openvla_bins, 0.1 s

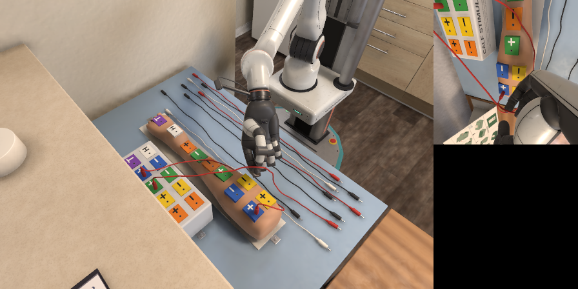R 112 66 742, 10 77 -63, -2 63 77, 8, tips 25 45 154, 25 88 157, 9 62 105, -14 57 94, -31 55 85. Base. Camera 860, -3 -62 -79

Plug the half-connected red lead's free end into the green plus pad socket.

142 131 128 131 101 128 15 128 128 128 128 128 128 128 128 128 128 128 128 128 128 128 128 128 128
